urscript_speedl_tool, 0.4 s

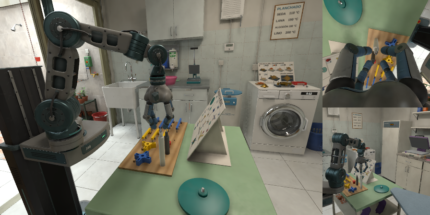R -18 257 600, 0 100 0, -65 0 76, 40, tips 0 -29 157, 30 0 157, 0 30 157, -30 0 157. Base. Camera 471, -2 30 95, 100 5 0

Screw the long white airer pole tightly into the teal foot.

speedl(in_tool([-0.002, -0.002, 0.037, 0.00, 0.00, 0.00]), a=5)
rq_move(188)
set_thumb([0.000, -0.005, 0.002])
set_index([0.005, 0.000, 0.002])
set_middle([0.000, 0.004, 0.002])
set_ring([-0.004, 0.000, 0.002])
set_base([0.000, 0.000, 0.000])
